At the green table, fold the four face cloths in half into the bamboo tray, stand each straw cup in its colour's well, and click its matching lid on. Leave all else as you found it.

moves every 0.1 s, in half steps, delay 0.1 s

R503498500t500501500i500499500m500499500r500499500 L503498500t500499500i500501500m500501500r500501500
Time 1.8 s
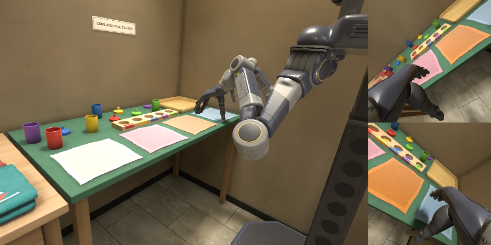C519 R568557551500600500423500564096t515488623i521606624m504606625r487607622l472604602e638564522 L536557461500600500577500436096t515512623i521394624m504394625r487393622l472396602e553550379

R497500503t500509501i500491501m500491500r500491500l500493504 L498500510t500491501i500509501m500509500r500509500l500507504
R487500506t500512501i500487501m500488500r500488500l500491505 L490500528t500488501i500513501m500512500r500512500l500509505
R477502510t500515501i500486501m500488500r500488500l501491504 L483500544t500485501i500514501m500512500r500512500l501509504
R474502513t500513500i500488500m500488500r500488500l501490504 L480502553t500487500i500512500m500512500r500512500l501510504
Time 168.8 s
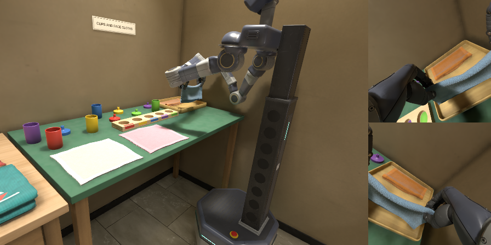C519 R538557651491600502424492564004t515535624i521554626m504553626r488547621l472550610e604566603 L506556612497600509576508436005t515466625i521446626m504446626r488453622l472451609e494528521

R509522489497500497500 L509524489497500497500
R509524492497498497500 L508524490497500497500
R507526493497498497500 L506526495497500497500
R503528495497500497500 L504528496497500497500
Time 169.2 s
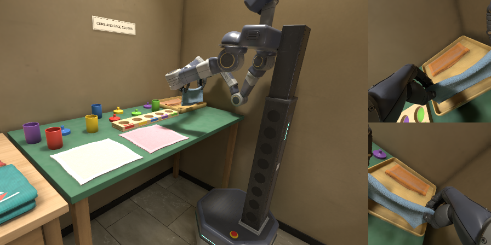C519 R540562649493600500423495564004t515535624i521554626m504553626r488547621l472550610e606568600 L507562610499600507576505436005t515466625i521446626m504446626r488453622l472451609e495532520

R500530497496500496500 L503532497496500496500e502508496
R501532499495500494500 L500532497496500496500
R501532499496500493500 L499532499495500494500
R500534500496500493500 L499534499493500493500
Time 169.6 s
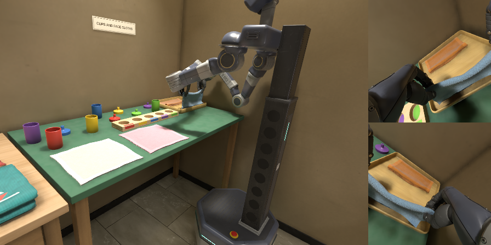C519 R540569649497600497423500564004t515534625i521554626m504553626r488547621l472550610e608569598 L508569610502600504577501436005t515466625i521446626m504446626r488453622l472451609e496534520

R494530503495500494500 L497530503493500493500
R491528505493500493500 L493528507493500493500
R485526511493500493500 L484526512495500491500
R478524517493500493500t500503500 L478524517495500491500
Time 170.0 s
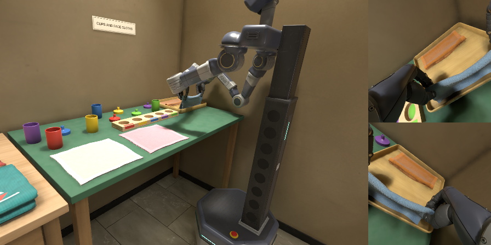C519 R539575649502600493423506564004t515534625i521554626m504553626r488547621l472550610e607569598 L507575611507600499576494436005t515466625i521446626m504446626r488453622l472451609e497535520

R475522520493500493500 L476522519493500493500
R475520520493500493500 L475520520493500493500
R476518519495500491500 L476520519493500493500e505488520
R479518516495500491500 L478518517495500491500e506488522
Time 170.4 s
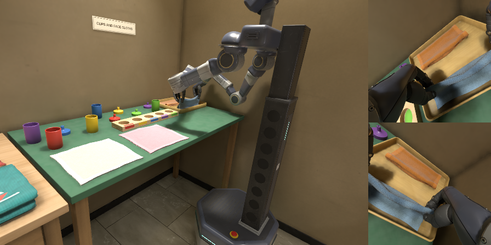C519 R534581654508599487424515563004t515534625i521554626m504553626r488547621l472550610e603565603 L502581615514599494576485436005t515466625i521446626m504446625r488453622l472451609e498535524

R479518516493500493500t500504499 L479516516495500491500e510492523
R479516516493500493500 L481516515493500493500e511490525
R481514515493500493500 L481516515495500494500
R481514515495500494500 L481514515495500494500
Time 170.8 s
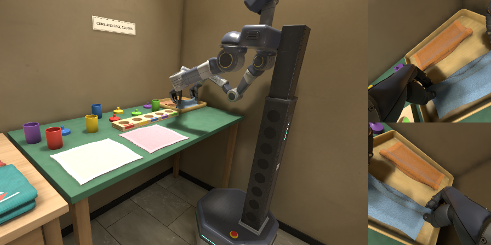C519 R529586658516597481425524562004t515534625i521554626m504553626r488547621l472550610e596559609 L496586619521597488574476438005t515466625i521446626m504447625r488453622l472451609e501532530

R482512513495500494500 L482514513495500494500
R484512512496500493500 L484512512495500494500
R487512512497502494500 L485510511496500496500
R490510509497502497500 L488510508496500496500
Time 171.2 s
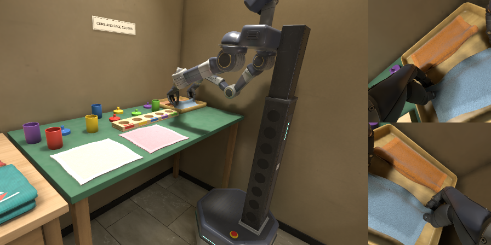C519 R525588661520595477427530561004t515534625i521554626m504553626r488547621l472550610e593556612 L493589622525595484573470439005t515466625i521446626m504447625r488453622l472451609e503530534

R490508507497500497500 L490510507497500497500
R491508505497500497500 L493508507499500496500
R494504503 L494504503
L499500499
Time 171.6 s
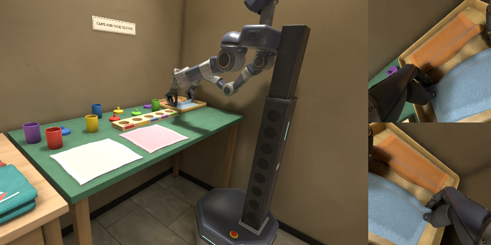C519 R523591663523594475428534561004t515534625i521554626m504553626r488547621l472550610e590552614 L490591624529594482572466439005t515466625i521446626m504447625r488453622l472451609e506528539

hold
hold
hold
R501498499
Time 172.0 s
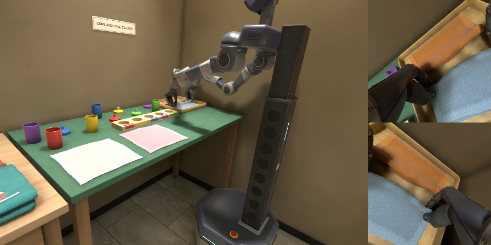C519 R523591663523594475428534561004t515534625i521554626m504553626r488547621l472550610e590552614 L490591625529594482572466439005t515466625i521446626m504447625r488453622l472451609e506528539

hold
L500498494
hold
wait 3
R501498499503500503500t500502499i500499500m500501500r499503501l500502500 L501498499503500503500t500498499i501500500m499499500r499497500l500497501
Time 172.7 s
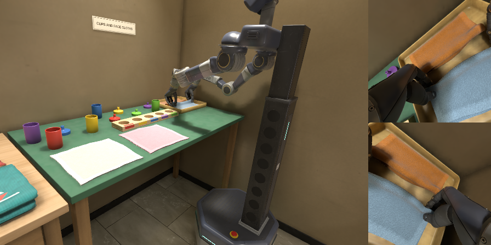C519 R523591663523594475428534561004t515534625i521554626m504553626r488547621l472550610e590552614 L490591624529594482572466439005t515466625i521446626m504447625r488453622l472451609e506529539

R501498499505500506500t500494500i500509501m500510501r500509501l497511501 L501498499504500507500t500506500i501491501m499490501r499489501l498489502
R500498497505500506500t500486500i500515500m500516500r499525501l499525501 L500498497505500509500t500514499i500480500m500485500r499478502l499477501
R499498499505500506500t500484499i500519499m501517499r499526500l501523500 L500498497507500507500t500516499i500478499m500483499r500478500l500476500
R499498499507500507500i500516499m500514499r501518499l502515499 L500498497505500506500i500486499m500486499r501486499l502485499
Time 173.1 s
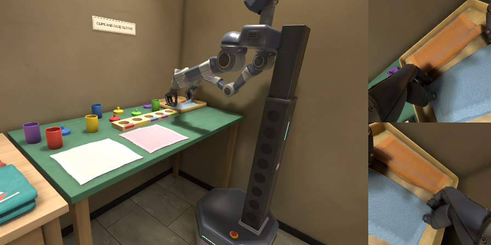C519 R522591663520595477427530562018t515528625i521561626m504562626r487558623l470562611e591554613 L490591625525596484573471439019t515472625i521437626m504438626r486442623l470439611e505530537

R500498497507500507500m500509500r501508499l502508498 L500498497505500506500m500491500r501491498l502492499
R501498499507500507500t500498500i500504500 L501498499507500507500r501494499l501495499
R501498499505500506500 L501498499507500507500
R500498500505500506500l500501500 L499498499505500506500r500498500
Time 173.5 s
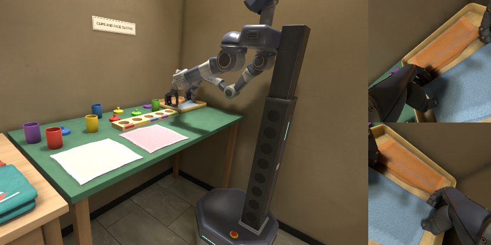C519 R522591664514597483425522563045t515517624i521577625m504576625r487577622l473579609e594557610 L489591625519598489575478437045t515483624i521424625m504424625r488424621l472422610e503532534

R499498499505500506500 L499498499505500506500
R500498497504500504500 L501498499
R501498499
hold
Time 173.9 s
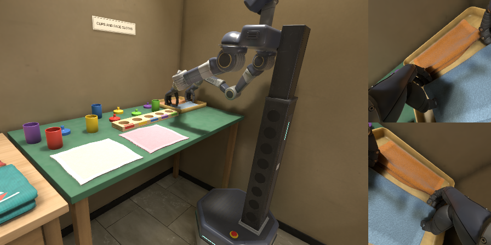C519 R522591664510598486425517564045t515517624i521577625m504577625r487577622l472579609e595558609 L489591625516598492575482437045t515484624i521424625m504424625r488423621l472420610e503533533

hold
hold
R497486500503500503500t500493500i500507500m500507500r500507500l500506500 L496486498503500503500t500507500i500493500m500493500r500493500l500493500
R494474500505500506500 L494474500505500506500e490490492
R496466498507500507500l500505500 L494468500507500507500e488488492
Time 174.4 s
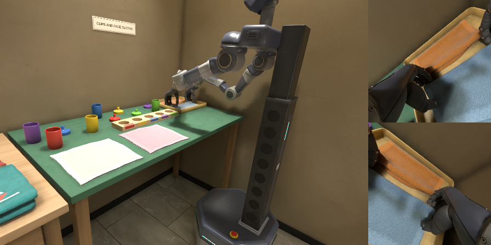C519 R521589664509599487424515564052t515514624i521581626m504580626r487581622l472583609e595558609 L488589625515599493576484436052t515487624i521420625m504420625r488419621l472416610e502532532

R497464497507500507500l500502500 L497464497507500507500m500498500r500498500e488490492
R505464493505500506500r500501500 L503462492507500507500
R512464489504500504500 L512462489505500506500
R518466484503500506500 L519466483504500504500
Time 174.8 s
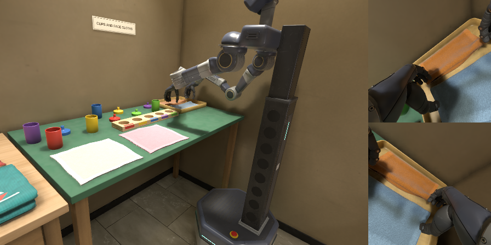C519 R521583664504600491424509564059t515510624i521584625m504583625r487584622l472586609e596559609 L488583625509600498576491436058t515490624i521417625m504417625r488416621l472413610e499530530

R522468480503500506500 L522468480503500503500
R525474477 L524476479501500501500
R522482480 L522482480
R513490488 L513490488
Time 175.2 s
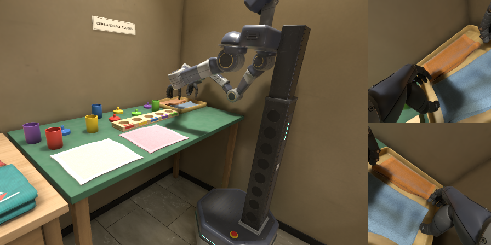C519 R526576660501600493424505564059t515510624i521584625m504583625r487584622l472586609e599562606 L493576621507600500576495436059t515490624i521417625m504416625r488416621l472413610e497531525

L504496496500500500500
hold
hold
hold
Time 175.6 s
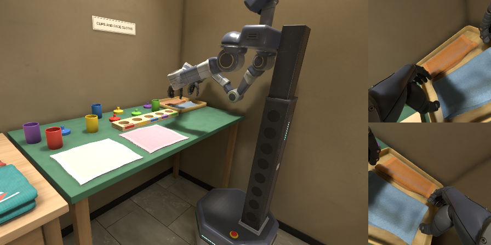C519 R527575659501600493424505564059t515510624i521584625m504583625r487584622l472586609e599562606 L494575620507600500577495436059t515490624i521417625m504416625r488416621l472413610e497531525

hold
hold
R500498497
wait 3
R508496479 L508496479
R515494460 L514494458e486506470
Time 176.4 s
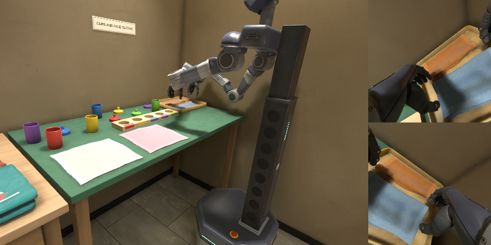C519 R527575658501600493424505564059t515510624i521584625m504583625r487584622l472586609e600563605 L494575619507600500576495436059t515490624i521417625m504416625r488416621l472413610e496531524

R517492444 L519494443
R519490434 L520494436
R522492432 L521494433
R522494435 L521492433
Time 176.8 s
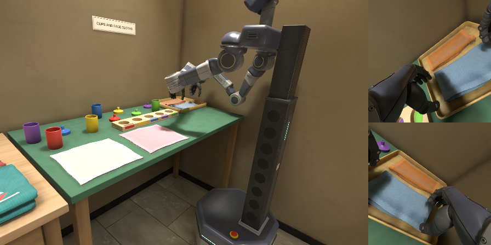C519 R531573644501600493424505564059t515510624i521584625m504583625r487584622l472586609e603568599 L499574606507600500577495436059t515490624i521417625m504416625r488416621l472413610e493535513

R517494444 L519492443e492508459
R514494455 L515494457e493504468
R510498475 L508498476
L503500492
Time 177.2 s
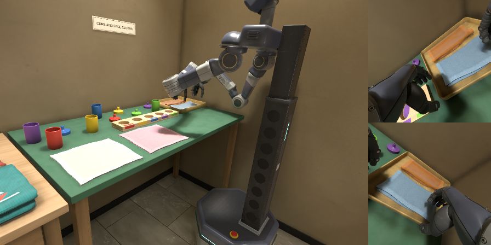C519 R534572635501600493424505564059t515510624i521584625m504583625r487584622l472586609e606570594 L502572596507600501577495436059t515490624i521417625m504416625r488416621l472413610e492537506

hold
hold
R501498499 L501498499
hold
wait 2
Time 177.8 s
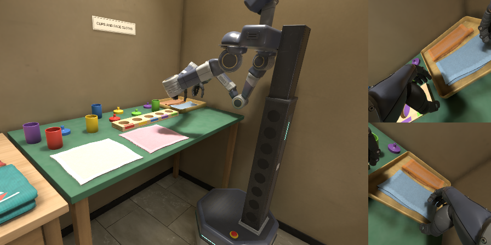C519 R534572635501600493424505564059t515510624i521584625m504583625r487584622l472586609e606570594 L502572596507600500576495436059t515490624i521417625m504416625r488416621l472413610e492537506

hold
B499502500
L501498499 B498507500
B495514500
B492521500
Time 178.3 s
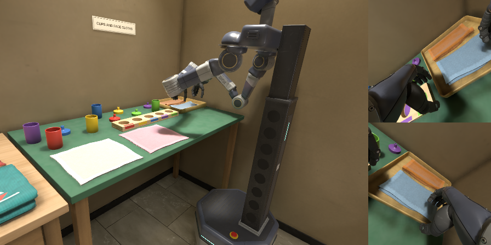C519 R533573633501600492424506564059t515510624i521584625m504583625r487584622l472586609e605570591 L501573594507600500576495436059t515490624i521417625m504416625r488416621l472413610e491537503

B490529500
L500498494 B488536500
B486542500
B484547500
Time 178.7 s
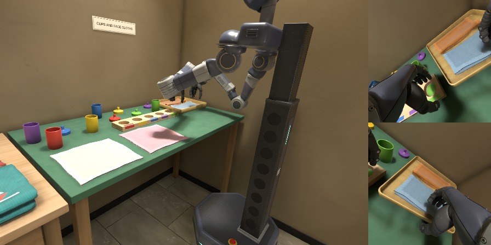C519 R527572617501600493424505564059t515510624i521584625m504583625r487584622l472586609e599570576 L495572579507600500577495436059t515490624i521417625m504416625r488416621l472413610e485537488

B482551500
B480556501
B479560501
B479563500
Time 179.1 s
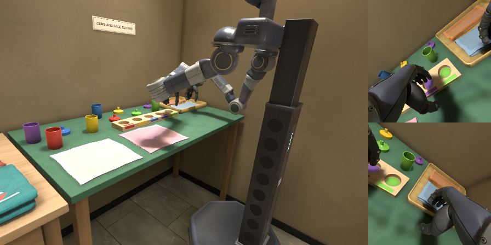C519 R518572593501600493424505564059t515510624i521584625m504583625r487584622l472586609e589570552 L486572554507600500577495436059t515490624i521417625m504416625r488416621l472413610e476537464

B478564500
B477565500
B477566500
B478566500
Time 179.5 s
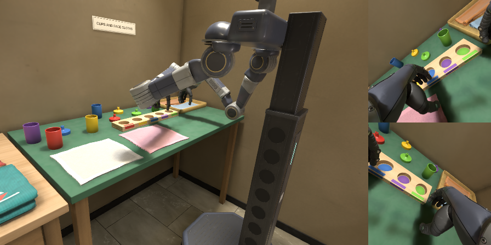C519 R507572564501600493424505564059t515510624i521584625m504583625r487584622l472586609e578570523 L474572525507600500577495436059t515490624i521417625m504416625r488416621l472413610e465537435

B478564501
B478562501
B480559500
B481556500
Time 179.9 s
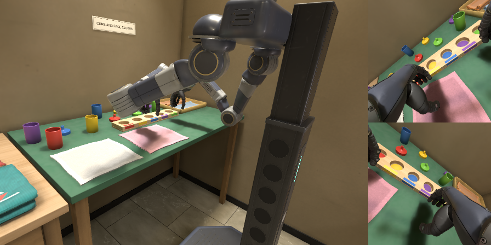C519 R497572539501600493423505564059t515510624i521584625m504583625r487584622l472586609e570570502 L465572501507600500577495436059t515490624i521417625m504416625r488416621l472413610e457537414

B482551500
B484546500
B487540500
B489534500
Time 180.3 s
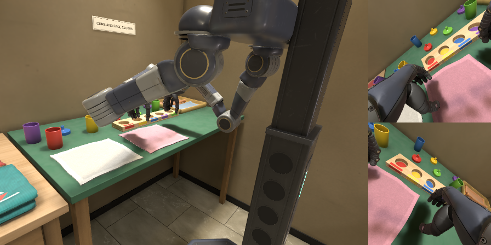C519 R489572518501600493423505564059t515510624i521584625m504583625r487584622l472586609e562570480 L456572479507600500577495436059t515490624i521417625m504416625r488416621l472413610e448537391

B490527500
B493520500
B495513500
B498506500
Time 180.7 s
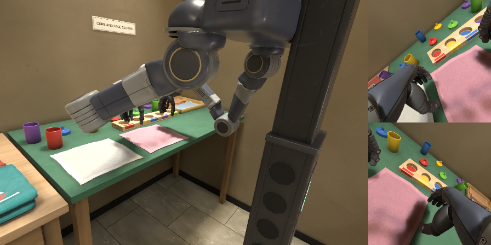C519 R484572506501600493423505564059t515510624i521584625m504583625r487584622l472586609e556570466 L452572467507600500577495436059t515490624i521417625m504416625r488416621l472413610e443537378

hold
hold
hold
hold
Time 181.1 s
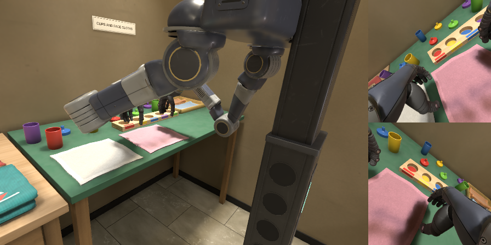C519 R484573507501600493423506564059t515510624i521584625m504583625r487584622l472586609e556570466 L452573468507600500577495436059t515490624i521417625m504416625r488416621l472413610e443537378

hold
hold
hold
hold
R504506499 L503506500
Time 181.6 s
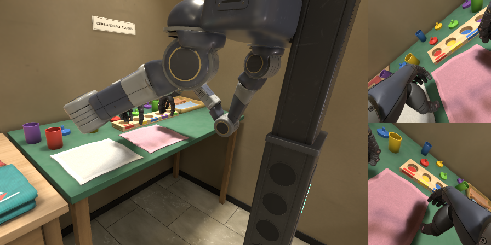C519 R484572506501600493423505564059t515510624i521584625m504583625r487584622l472586609e556570466 L452572467507600500577495436059t515490624i521417625m504416625r488416621l472413610e443537377

R507512499 L504512502
R510518499 L504518502
R510522499 L505522503
R510526499 L505526503
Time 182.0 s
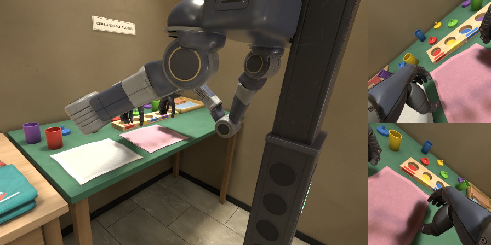C519 R486575506501600493423505564059t515510624i521584625m504583625r487584622l472586609e558571464 L453575468507600500577495436059t515490624i521417625m504416625r488416621l472413610e444538378

R508526500 L505526503
R509530498 L505528503
R509530498 L506530500
R507532499 L503532500e506508497
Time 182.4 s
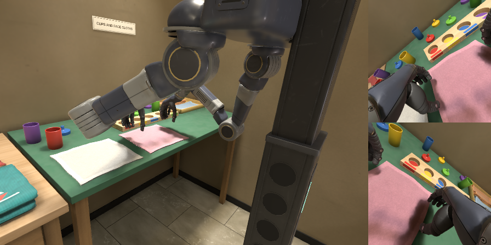C519 R488582506501600493423506564059t515510624i521584625m504583625r487584622l472586609e562573459 L454582469507600500577495436059t515490624i521417625m504416625r488416621l472413610e446542377

R506532500 L503532500e504506499
R504530499 L503530500
R503528497 L501528499
R501526499 L501526499
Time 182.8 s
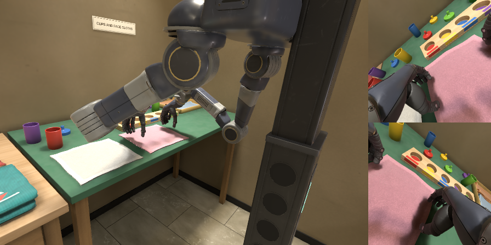C519 R488589506501600493423506564059t515510624i521584625m504583625r487584622l472586609e565574456 L454589469507600500577495436059t515490624i521417625m504416625r488416621l472413610e447544377

R501524499 L501522499
R501520499 L501520499
R501514499 L501516499
R501508499 L501508499
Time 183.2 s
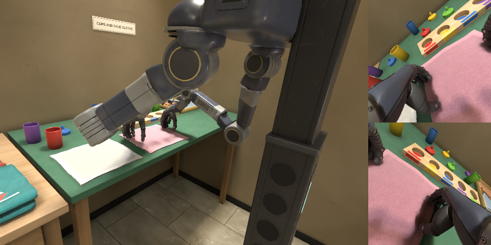C519 R488594506501600493423505564059t515510624i521584625m504583625r487584622l472586609e567575454 L454594469507600500577495436059t515490624i521417625m504416625r488416621l472413610e449546376

hold
hold
R504502496m500501500 L504500496
R509502495 L507500493
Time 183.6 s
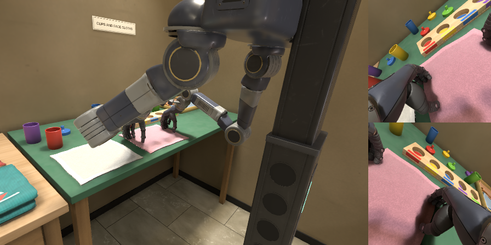C519 R488595506501600493423505564059t515510624i521584625m504583625r487584622l472586609e567575454 L454595469507600500577495436059t515490624i521417625m504416625r488416621l472413610e449546376

R512502492 L510500491
R513502488m500499500 L512500489
R515502487 L513502488
R516502485m500496500 L516500488
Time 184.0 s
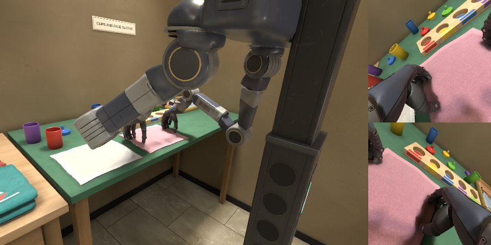C519 R490595505500600493423505564061t515510624i521584625m504587625r487584622l472586609e568575452 L456595468506600500577495436060t515490624i521416625m504414625r488416621l472413610e449547375

R516502485m500495500 L516500488m500504500
R516502485 L515500487e499500496
R518502484m500495500 L516500485m501505500e497500494
R519502485m500495500 L516500485
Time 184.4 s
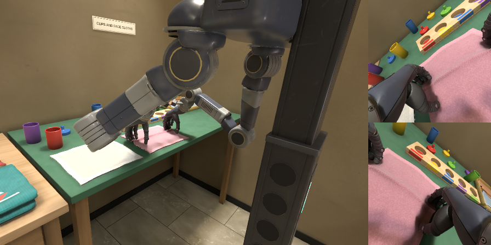C519 R493595503500600494423504564061t515510624i521584625m504586625r487584622l472586609e571576449 L459595465506600500577495436060t515491624i521416625m504414625r488416621l472413610e449548373

R519502485m500494500 L518500487m500505500
R518502484 L516502488
R516502485 L515502487
R516502485 L515500487
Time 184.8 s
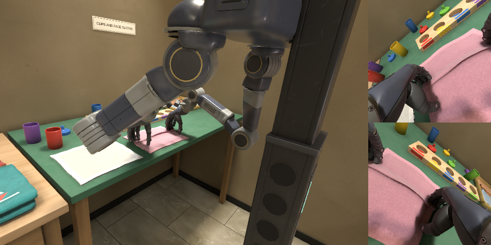C519 R496595500500600494423504564060t515510624i521584625m504584625r487584622l472586609e573576445 L462595463506600500577495436059t515491624i521416625m504416625r488416621l472413610e450549372

R515502487 L513500488i499500500
R513502488 L512500489
R513502491 L510502491
R512502492 L509502492
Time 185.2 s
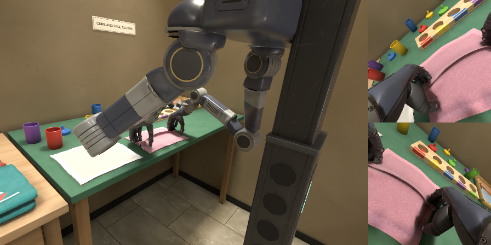C519 R499595498500600493423504564059t515510624i521584625m504583625r487584622l472586609e575576443 L465595461507600500577495436059t515491624i521416625m504416626r488416621l472413610e451550371

Ri500499500 L507500493
R506502495
Ri499498500m500498500
Li501500500m499503499
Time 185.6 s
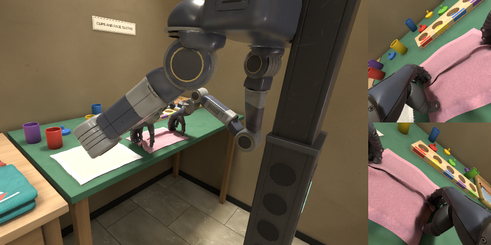C519 R500595497500600493423504564059t515510624i521585625m504583625r487584622l472586609e576576442 L465595460507600500577495436059t515491624i521416625m504417626r488416621l472413610e451550370

Rt500504500i500495500m500494500r500496500l500496500 Lt500495500i500504500m500506499r500504500l500503500
R503502497500500500500t500505500r500495500l500495500 L500502500501500501500t500494500i500505500m500506500r500505500l500504500
R501504499501500501500t500505500i500495500r500495500l500495500 Lt500494500i500505500r500505500
Rt500504500i500495500m500494500r500495500l500495500 L500500500501500501500t500496500i500505500m500505500r500505500l500503500
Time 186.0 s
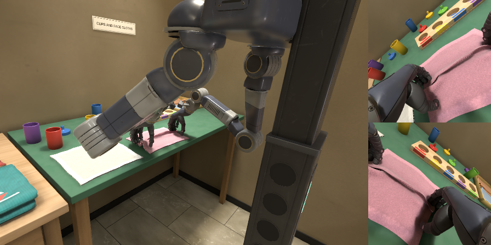C519 R499595497499600494423503564051t515514624i521581625m504579626r487580622l472581609e576576442 L465595460506600501577496436050t515485624i521420625m504420625r488421621l472417610e451550370

R501502501501500501500t500504500i500495500r500495500l500495500 L500500500501500501500t500496500i500505500m500505500r500505500l500504500
Rt500504500i500495500m500494500r500495500l500495500 L499500501503500503500t500496500i500505500m500505500r500505500
R500502500501502501500t500504500i500495500m500494499r500495500l500495500 L499500501i500505500m500505500r500505500l500503500
R500502500t500504500i500495500m500494499r500495500l500495500 L499500501501500501500t500497500i500505500m500505500r500505500l500504500
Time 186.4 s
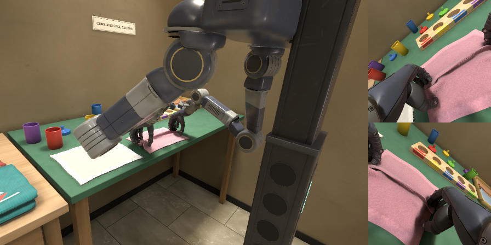C519 R499595498498600495423502564044t515518624i521577625m504576626r487574622l472576609e576576442 L465595460504600502577498436042t515481624i521425625m504424625r488426621l472421610e451550370

R500502500t500504500i500495500m500494499r500495500l500495500 L499500501t500497500i500505500m500505500r500505500
R499502501500500500500t500504500i500495500m500495500r500495500l500495500 L499500501t500497500i500505500m500505500r500505500l500504500
R497502503t500504500i500495500m500495500r500495500l500495500 L497500503501500501500t500496500i500505500m500506500r500505500l500504500
Rt500505500i500495500m500495500r500494500l500495500 L497500503i500506500m500506500r500505500l500504500
